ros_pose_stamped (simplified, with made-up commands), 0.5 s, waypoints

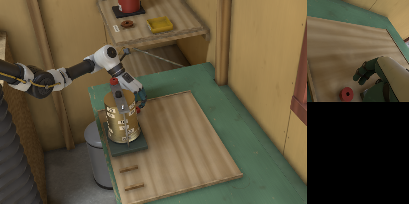R 557 -307 863, 0 0 -100, 6 -100 0, 41, tips 15 19 124, 24 75 125, 7 75 125, -10 40 66, -21 39 59. Base. Camera -370 -1209 1820, 60 53 -60, 62 -79 -7
pose: {position: {x: 0.5572, y: -0.3068, z: 0.8627}, orientation: {x: 0.999, y: 0.032, z: -0.002, w: 0.001}}
gripper: {position: 0.0413}
thumb: {thumb_x: 0.0147, thumb_y: 0.0189, thumb_z: 0.1240}
index: {index_x: 0.0239, index_y: 0.0752, index_z: 0.1252}
middle: {middle_x: 0.0068, middle_y: 0.0751, middle_z: 0.1254}
ring: {ring_x: -0.0099, ring_y: 0.0398, ring_z: 0.0661}
little: {little_x: -0.0213, little_y: 0.0393, little_z: 0.0595}
base: {forward: 0.0000, left: 0.0000, turn_left: 0.000}

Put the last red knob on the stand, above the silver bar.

pose: {position: {x: 0.5576, y: -0.3064, z: 0.8303}, orientation: {x: 1.000, y: 0.028, z: 0.002, w: -0.003}}
gripper: {position: 0.0262}
thumb: {thumb_x: 0.0148, thumb_y: 0.0255, thumb_z: 0.1240}
index: {index_x: 0.0239, index_y: 0.0664, index_z: 0.1252}
middle: {middle_x: 0.0068, middle_y: 0.0653, middle_z: 0.1254}
ring: {ring_x: -0.0100, ring_y: 0.0398, ring_z: 0.0662}
little: {little_x: -0.0210, little_y: 0.0393, little_z: 0.0595}
